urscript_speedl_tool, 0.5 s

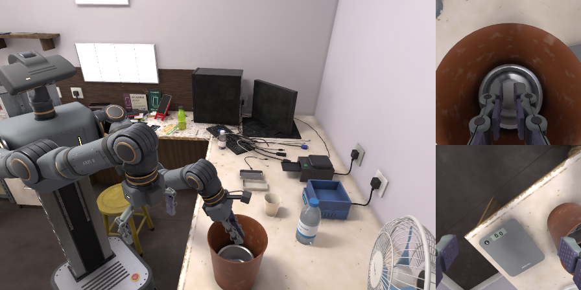R -157 474 427, 0 100 0, 69 0 73, 106. L 62 608 514, 45 88 -12, -25 -1 -97, 13. Camera 786, 0 50 86, 100 0 0

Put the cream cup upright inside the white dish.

speedl(in_tool([0.001, -0.001, 0.000, 0.00, 0.00, 0.00]), a=5) # right
rq_move(0) # right
speedl(in_tool([0.077, -0.187, -0.029, 0.15, 0.20, -0.20]), a=5) # left
rq_move(224) # left
